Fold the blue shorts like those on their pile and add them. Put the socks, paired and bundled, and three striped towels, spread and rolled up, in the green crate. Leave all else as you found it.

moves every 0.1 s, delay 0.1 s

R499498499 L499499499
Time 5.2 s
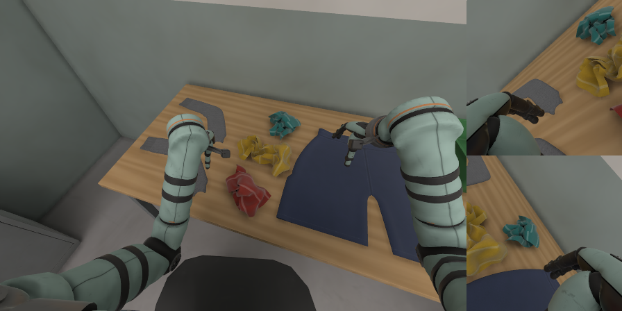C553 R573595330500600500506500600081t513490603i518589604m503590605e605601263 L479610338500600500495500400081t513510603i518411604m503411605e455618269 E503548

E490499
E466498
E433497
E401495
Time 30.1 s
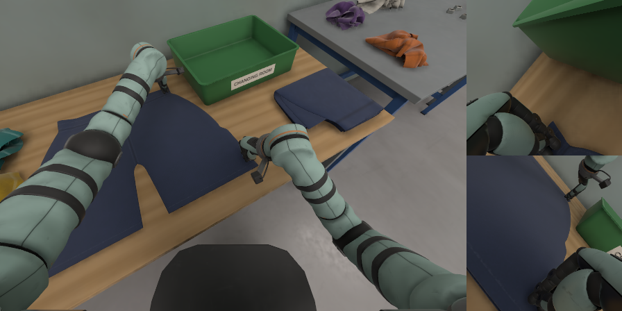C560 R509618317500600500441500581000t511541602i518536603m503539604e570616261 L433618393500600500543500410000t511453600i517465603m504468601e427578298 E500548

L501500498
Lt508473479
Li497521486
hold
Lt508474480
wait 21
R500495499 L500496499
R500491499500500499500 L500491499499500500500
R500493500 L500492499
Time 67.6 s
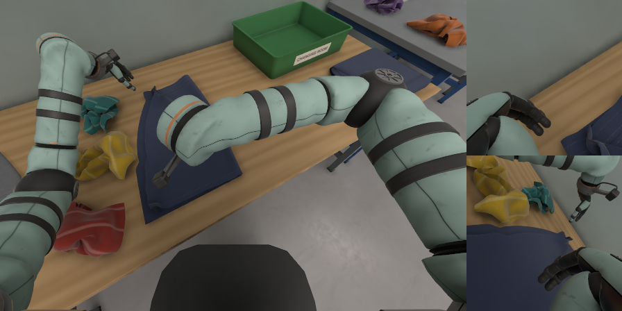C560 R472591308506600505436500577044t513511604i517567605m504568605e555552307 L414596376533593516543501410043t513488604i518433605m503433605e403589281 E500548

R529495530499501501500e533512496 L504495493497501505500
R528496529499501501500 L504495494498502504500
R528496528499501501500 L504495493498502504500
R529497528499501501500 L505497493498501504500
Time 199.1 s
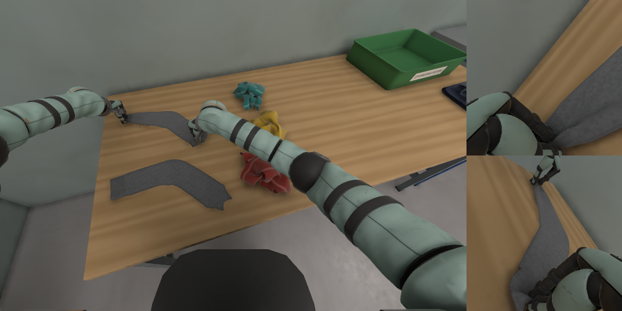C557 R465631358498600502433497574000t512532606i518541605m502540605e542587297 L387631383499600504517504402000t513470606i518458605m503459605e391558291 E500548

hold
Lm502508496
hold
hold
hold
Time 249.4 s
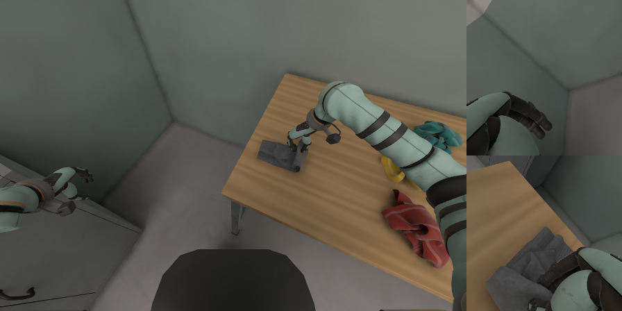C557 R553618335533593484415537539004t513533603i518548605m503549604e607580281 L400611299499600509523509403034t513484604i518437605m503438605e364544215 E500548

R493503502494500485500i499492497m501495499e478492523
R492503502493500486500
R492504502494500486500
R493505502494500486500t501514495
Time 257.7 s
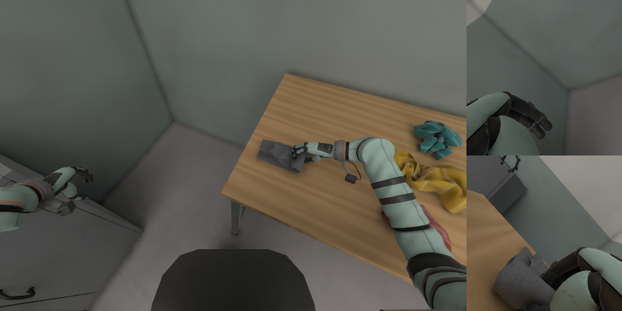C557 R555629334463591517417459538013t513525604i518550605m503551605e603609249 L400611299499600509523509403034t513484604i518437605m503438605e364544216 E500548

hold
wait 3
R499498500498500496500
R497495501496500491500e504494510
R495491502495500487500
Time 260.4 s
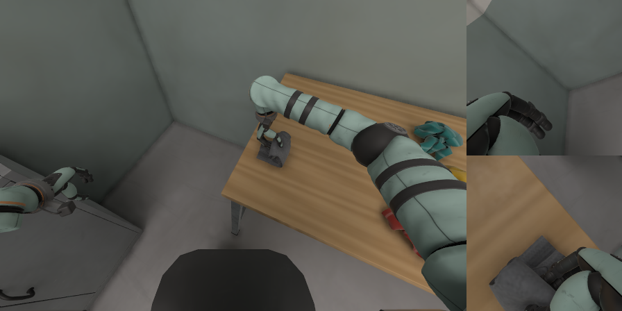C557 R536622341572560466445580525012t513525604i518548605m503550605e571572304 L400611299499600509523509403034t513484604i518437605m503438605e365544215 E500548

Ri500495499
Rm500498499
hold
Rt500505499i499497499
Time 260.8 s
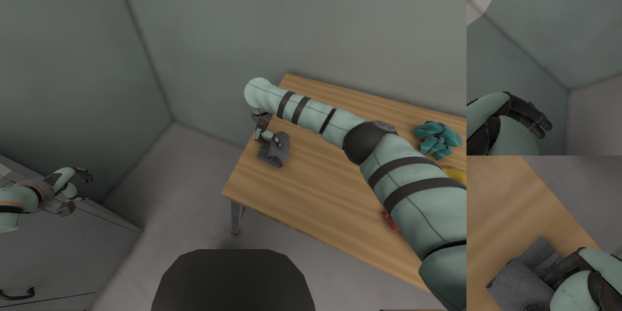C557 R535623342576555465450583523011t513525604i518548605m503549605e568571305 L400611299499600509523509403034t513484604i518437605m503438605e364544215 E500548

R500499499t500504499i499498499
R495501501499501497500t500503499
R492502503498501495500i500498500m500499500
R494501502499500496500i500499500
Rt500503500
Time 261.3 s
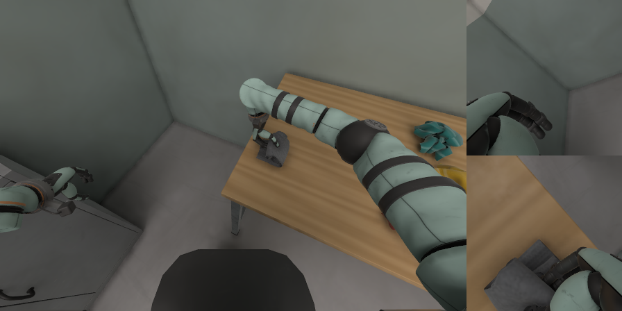C557 R533624342577553464452585522013t513524605i517548605m503549605e563571306 L400611299499600509523509403034t513484604i518437605m503438605e364544215 E500548

hold
hold
hold
R501497498
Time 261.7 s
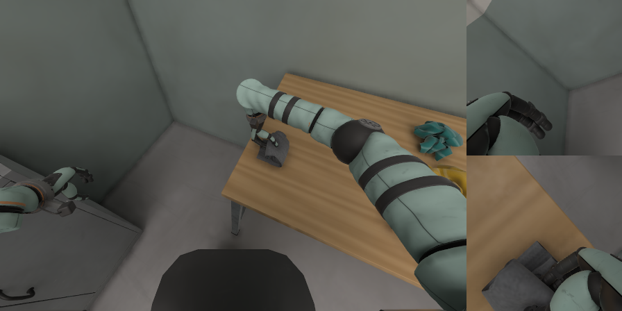C557 R533624343578551464454586522013t513523605i518549606m503549605e562571306 L400611299499600509523509403034t513484604i518437605m503438605e364544215 E500548

R501496498t500500499i500503500m500503500
R502496498t500494499i500511500m500511500
R503496498t500491500i500516500m500515500
R503496498t500491500i500515500m500514500
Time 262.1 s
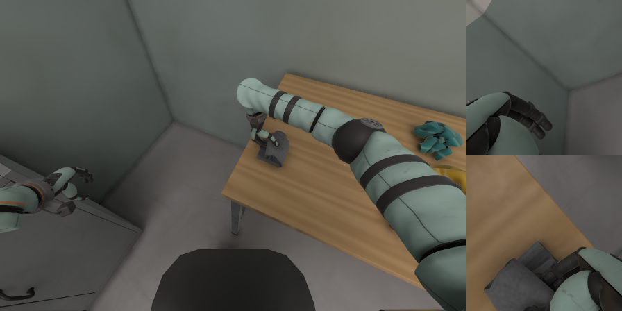C557 R533623342578551464454586522018t513522605i518552606m503553605e563571306 L400611299499600509523509403034t513484604i518437605m503438605e365544215 E500548

R503496498i500508500m500508500
R502496498m500503500
R502496498
R503495499
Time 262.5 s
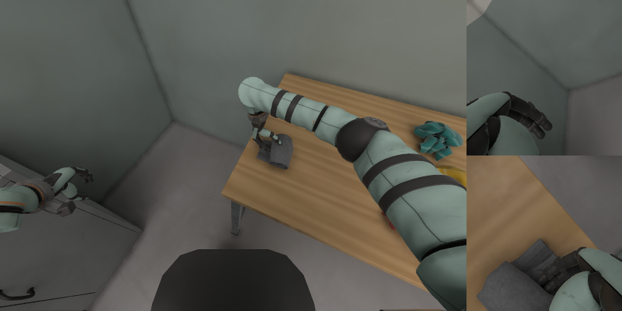C557 R534622342578551464454586522040t513513605i518566606m503566605e564570306 L400611299499600509523509403034t513484604i518437605m503438605e364544215 E500548

R503495499
R502496498
R502496498
hold
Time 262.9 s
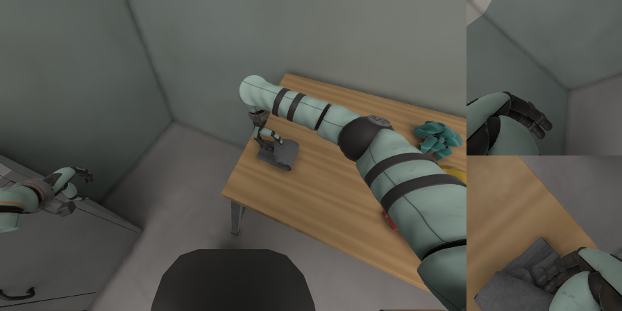C557 R534621342578551464454586522040t513513605i518566606m503566605e565569306 L400611299499600509523509403034t513484604i518437605m503438605e364544215 E500548

hold
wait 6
Rm500499500
R496498501500500501500t500495500i500505500m500505500
R490498504500500503500t500489500i500511500m500511500
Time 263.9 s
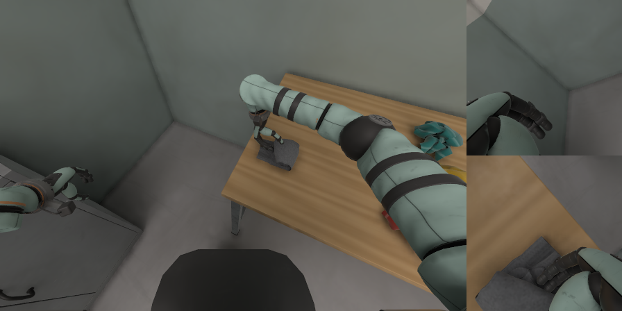C557 R534621342578551464454586522040t513513605i518566606m503566605e565569306 L400611299499600509523509403034t513484604i518437605m503438605e364544215 E500548

R486497506502500505500t500484500i500516500m500516500
R485496506503500507500t500482499i500515500m500518500
R490492504505500511500t500486499i500511499
R496487501507499514500i500507499
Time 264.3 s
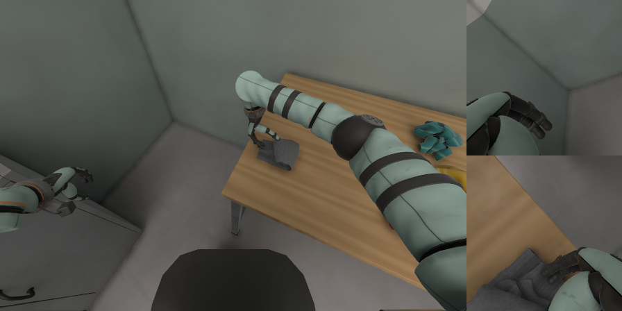C557 R528620345575557465449582524071t513498605i518581606m503581606e561569306 L400611299499600509523509403034t513484604i518437605m503438605e365544215 E500548

R501484499507500515500m500503499e527506495
R502484499507500516500
R502486499507500515500
R502489498506500515500
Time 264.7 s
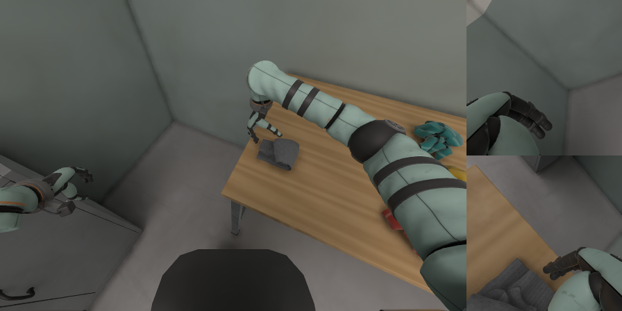C557 R527616345562573471434568531081t513490603i518587605m503588605e572571304 L400611299499600509523509403034t513484604i518437605m503438605e364544215 E500548

R503493498506500515500
R505495498507501515500
R508496497507501515500
R509497496506500515500
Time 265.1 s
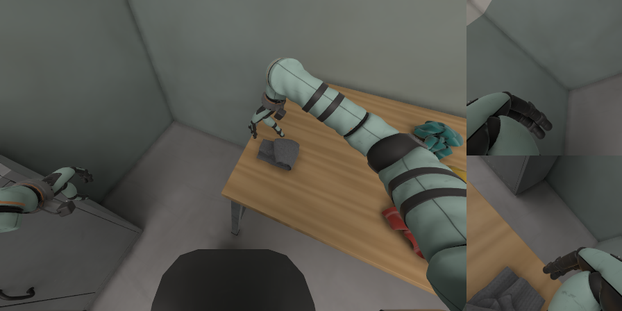C557 R527612345540589481419545538081t513490603i518586605m503589605e583576299 L400611299499600509523509403034t513484604i518437605m503438605e365544215 E500548

R510497496506500515500
R511497496507500515500
R512498495507500515500
R513498495507500515500
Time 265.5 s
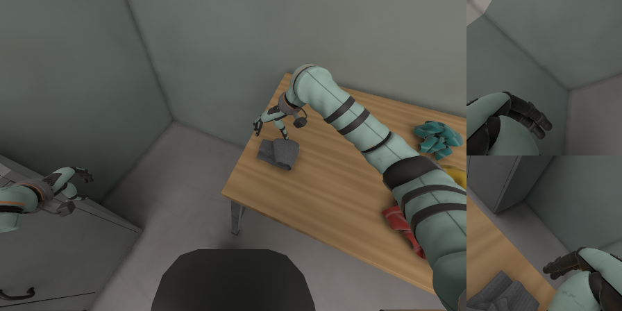C557 R530611344519598491411521541081t513490603i518586605m503589605e592583291 L400611299499600509523509403034t513484604i518437605m503438605e364544215 E500548

R511499496505500512500e510518479
R508499497503500508500
R504499498
hold
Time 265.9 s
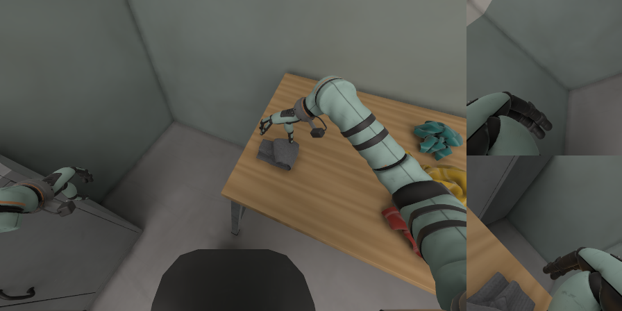C557 R534611343501600499409501542081t513490603i518586605m503589605e598591282 L400611299499600509523509403034t513484604i518437605m503438605e364544215 E500548

R500499499500500500500
hold
R502499498t500503501i500499500m500497500
R506500496501500502500
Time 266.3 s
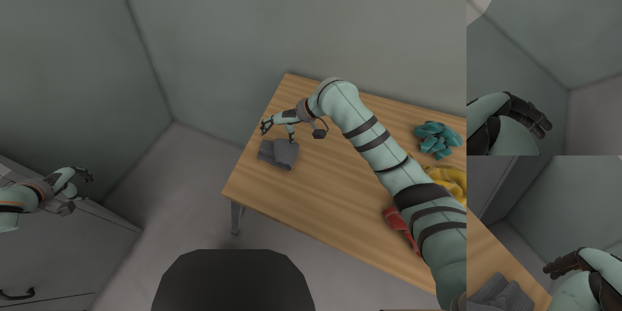C557 R534611343500600499409500542081t513490603i518586605m503589605e598591282 L400611299499600509523509403034t513484604i518437605m503438605e364544215 E500548

R510500494502500503500
R515502492503500505500i500503499
R520505490503500507500
R520508489504500508500
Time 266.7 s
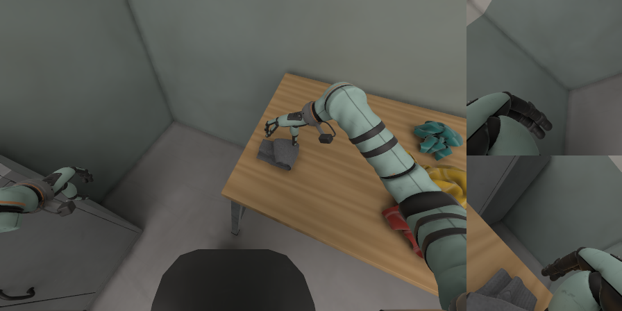C557 R538612341495600502409495542079t513493604i518582606m503586605e601593276 L400611299499600509523509403034t513484604i518437605m503438605e364544215 E500548

R519511490504500509500i500503499
R515515492505500510500
R511518494505500510500
R506520496504500508500e490520480
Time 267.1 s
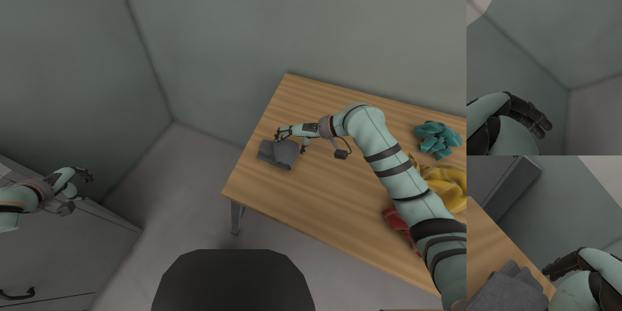C557 R545617338481598509411479541079t513493604i517583606m503586605e605600264 L400611299499600509523509403034t513484604i518437605m503438605e364544215 E500548

R502520498503500505500e488517487
R499516499501500503500e490511493
R499511500501500502500
hold
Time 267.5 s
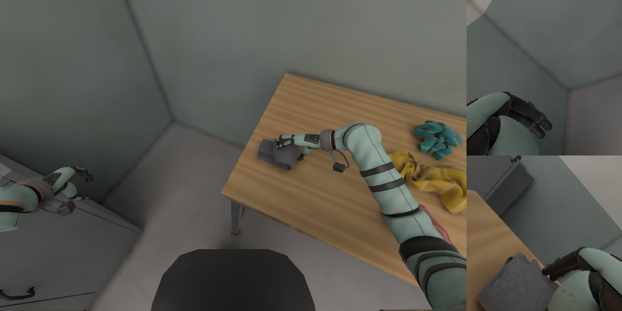C557 R546626337472595513413470540079t513493604i517583606m503586605e601607257 L400611299499600509523509403034t513484604i518437605m503438605e364544215 E500548

R500500499
hold
hold
R500499500499500499500t500503500i500502499m500496500
R499500500t500509500i500496499m500491500
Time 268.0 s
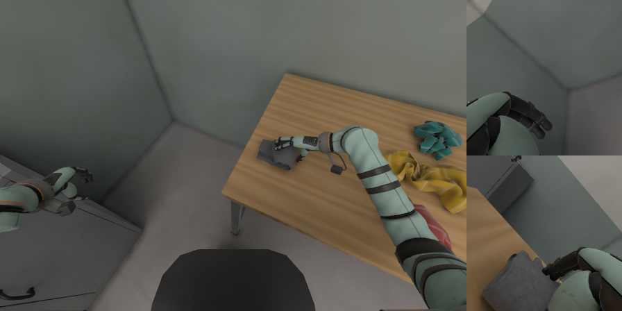C557 R546628337472595513414469540079t513493604i517583606m503586605e600608257 L400611299499600509523509403034t513484604i518437605m503438605e364544216 E500548

R498500500499500499500t500512500i500493499m500487500
R498500500499500499500t500511500i500493499m500487500
R499500500499500498500t500511499i500492499m500488500
Rt500505500i500489500m500495500
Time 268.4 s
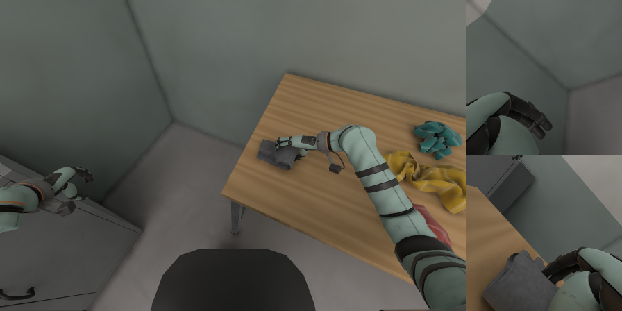C557 R545628338473596512413471540059t513504605i517576605m503574605e600607258 L400611299499600509523509403034t513484604i518437605m503438605e364544216 E500548

R500500500500500499500t500505500i500495500m500495500
R500500500500500499500t500504500i500495500
R500499499500500499500t500503500i500499500m500499500
R500499499499500499500t500507500i500496500m500498500
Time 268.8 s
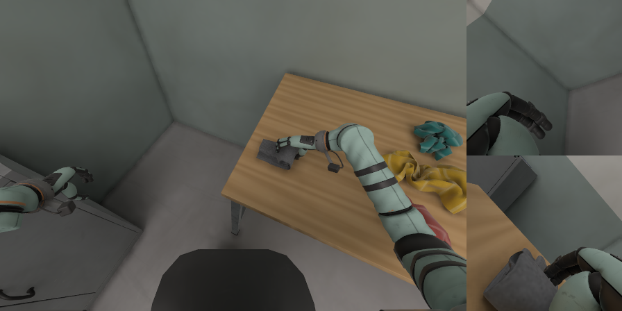C557 R545629338475596511413473540045t513510604i517569605m503568605e600607259 L400611299499600509523509403034t513484604i518437605m503438605e364544216 E500548

R500500499499500499500t500508500i500495500m500497500
R500499500500500499500t500508499
R500499500500500499500t500507499i500495500m500495500
R500499499499500499500
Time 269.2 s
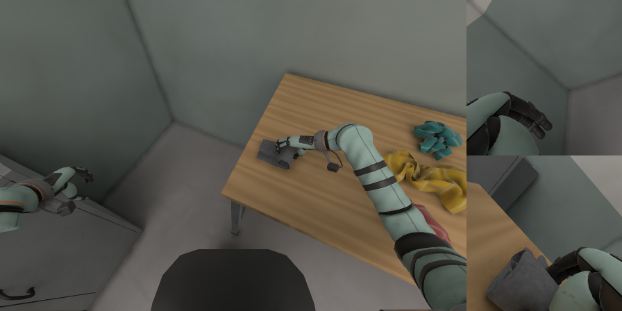C557 R545629338477597510412475541036t513517604i517564605m503566605e600607259 L400611299499600509523509403034t513484604i518437605m503438605e364544216 E500548

Rt500502500m500496500
R501499499500500499500
Rm500497500
Rt500500501
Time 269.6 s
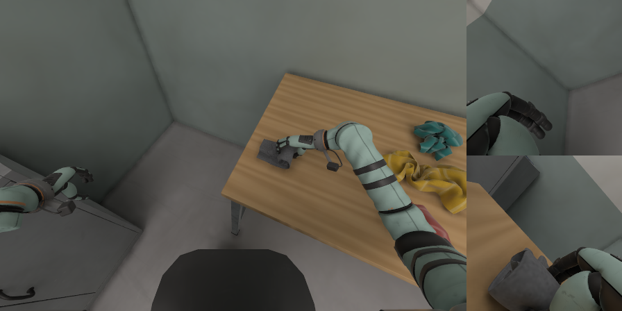C557 R545629338478597510412476541030t513520604i517562605m503563605e600606260 L400611299499600509523509403034t513484604i518437605m503438605e364544216 E500548

hold
Rm500497500
Rt500501500i500498500
Rm500496500
R500499499499500498500
R499499500497500492500
R498498500495500488500
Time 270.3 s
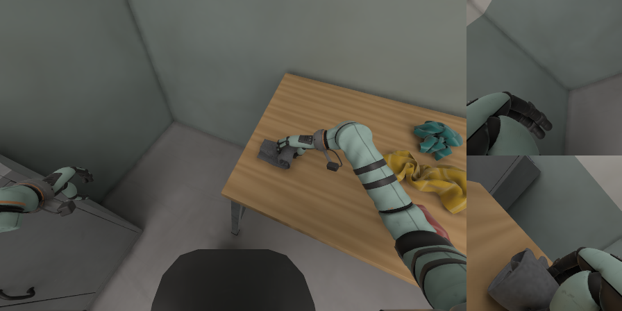C557 R545629338480597509412478541029t513519605i517561606m503561606e600606260 L400611299499600509523509403034t513484604i518437605m503438605e364544216 E500548

R497497501494500487500
R496497501494500487500
R496497501493500486500i501499500
R496496502493500486500
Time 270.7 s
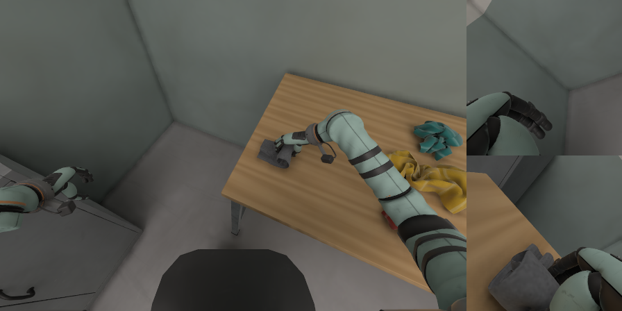C557 R544628338499600501409498542029t513519605i517560606m503560606e601600269 L400611299499600509523509403034t513484604i518437605m503438605e364544216 E500548

R495496502494500487500i500499500m500498500
R494496501494500487500t500502500
R494496502494500486500i500499500
R494496502493500486500
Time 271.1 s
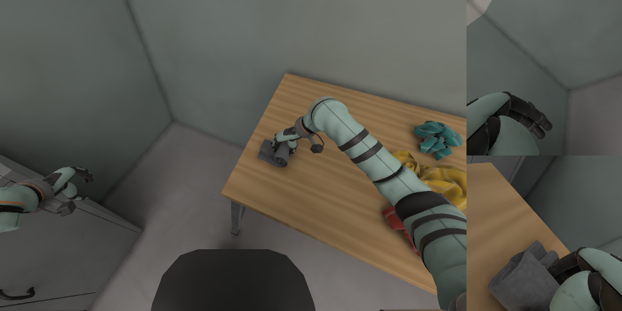C557 R542627339519598491411521541027t513519605i518559606m503558605e599593279 L400611299499600509523509403034t513484604i518437605m503438605e364544216 E500548

R494495502493500487500i500499500m500499500
R494495502494500487500t500502500
R494496502494500487500i500499500
R493497503494500487500m500499500e477489519
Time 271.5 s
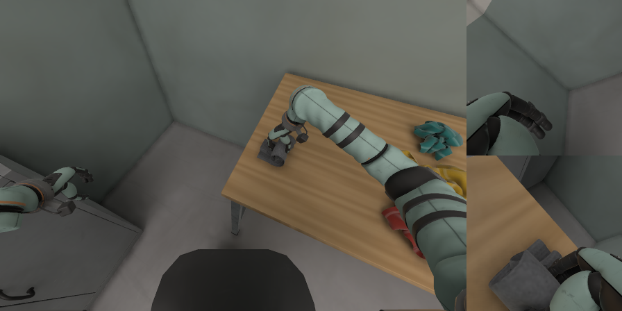C557 R540625340539590481418544538025t513520605i518558606m503558605e593586289 L400611299499600509523509403034t513484604i518437605m503438605e364544215 E500548

R493498503494499486500i500499500
R493499502494499486500t500502500i500499500m500498500
R493499502494500487500
R492499503494500487500i500498500
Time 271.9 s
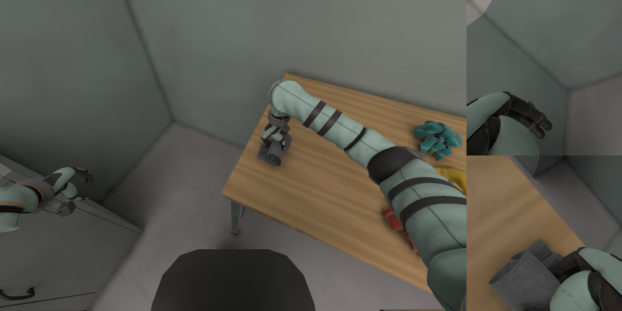C557 R537625341557577474429563532024t513521605i518558606m503557605e582580298 L400611299499600509523509403034t513484604i518437605m503438605e364544215 E500548

R493499503495500487500t500503499m500498500
R494499502496500489500
hold
R500499499500500499500i500499500
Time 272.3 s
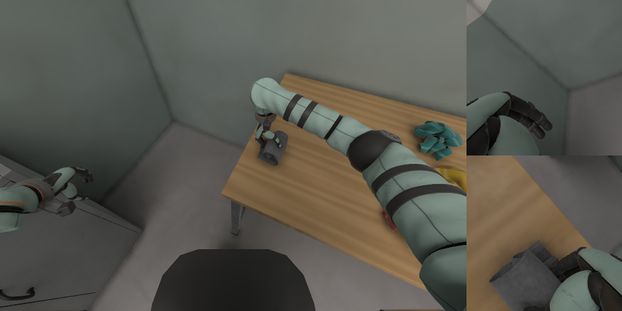C557 R535625342571562467443578526021t513523605i518556606m503556606e571575303 L400611299499600509523509403034t513484604i518437605m503438605e365544215 E500548

hold
hold
hold
R496498501501500504500
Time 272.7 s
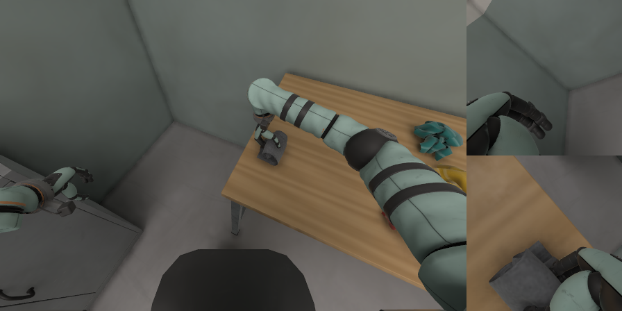C557 R534625343572562467444579526020t513523604i518556606m503555606e570575303 L400611299499600509523509403034t513484604i518437605m503438605e364544215 E500548

R491498503503500507500t499496500i500504500m500504500
R490498504504500508500t499486501i500514501m500514501
R491498504504500508500t499479500i500521500m500519500
R491499504504500509500t500481500i500518499m500519499
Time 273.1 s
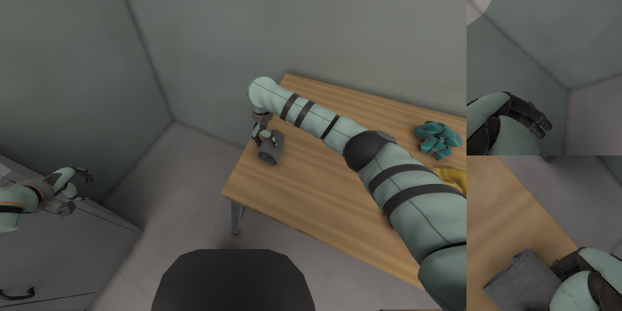C557 R531625344567567469439574528024t513521605i518558606m503557606e570576303 L400611299499600509523509403034t513484604i518437605m503438605e364544215 E500548

R490499504504500509500
R490499504504500508500i500505499
R490499504504500508500i500504500
R490499504504500509500i500504500m501502500
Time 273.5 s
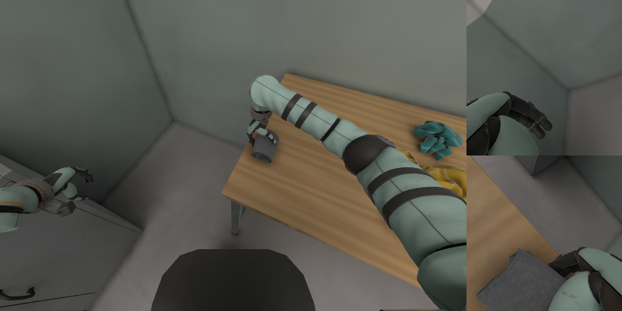C557 R526625347557578474429563533064t513501605i518577605m503577605e570578302 L400611299499600509523509403034t513484604i518437605m503438605e364544215 E500548

R490499504504500509500
R490499504504500508500m500501500
R490500503504500508500
R490500503504500508500i500501499
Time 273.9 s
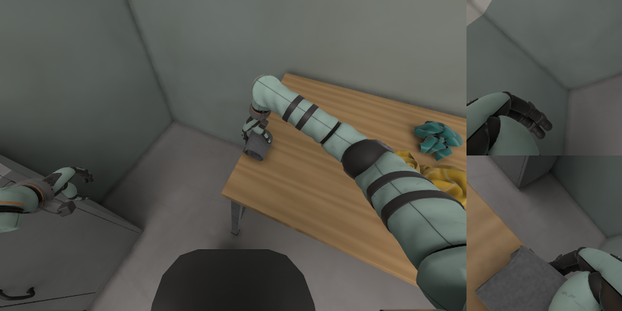C557 R520625349546586478422551536067t513500605i518580606m504579605e571581301 L400611299499600509523509403034t513484604i518437605m503438605e364544215 E500548

R490499504504500507500
R491499504503500507500i500499500
R492499504503500507500
R491499504504500507500
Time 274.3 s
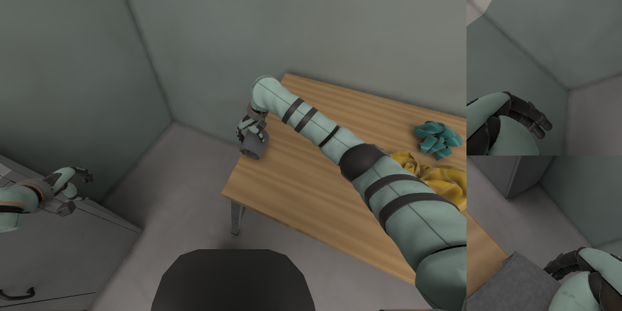C557 R515626351536592483417540538067t513500605i518580605m503579605e570583299 L400611299499600509523509403034t513484604i518437605m503438605e364544215 E500548

R492499503503500507500i500499500
R495499501502500504500
hold
R501499499
